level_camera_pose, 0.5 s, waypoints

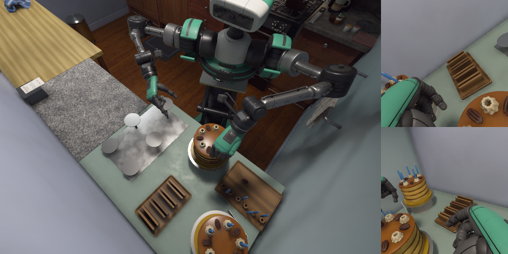R -79 610 458, 70 65 -29, -35 -3 -94, 60, tips 15 -5 124, 15 98 125, 6 44 74, -10 40 66, -22 39 60. L 114 629 257, -4 100 3, 66 0 75, 27, tips 15 -18 124, 15 -76 126, 6 -43 74, -10 -40 66, -21 -39 60. Base. Camera 887, 1 87 50, 100 -1 0
R480652365570565471465497406060t500500500i500500500m500500500r500500500l500500500 L529657314496600503566500575027t500500500i500500500m500500500r500500500l500500500 B500500500

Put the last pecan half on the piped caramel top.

R480652365570565471465497406061m500500499r500500499 L550676305499600502597501523027i500501500
